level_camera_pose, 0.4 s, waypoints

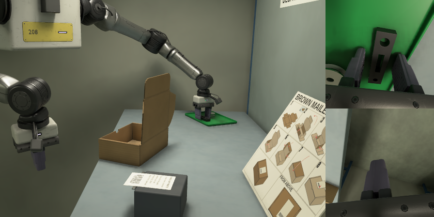R -296 321 788, 1 99 14, -84 9 -53, 0. L 211 412 1671, 0 100 -1, -89 -1 -45, 46. Base. Camera 1253, 0 22 98, 100 -2 0
R426580447501599514416509447000 L553603668500600499411499455046 B500500500

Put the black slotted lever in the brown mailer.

L553604668500600500411500455004
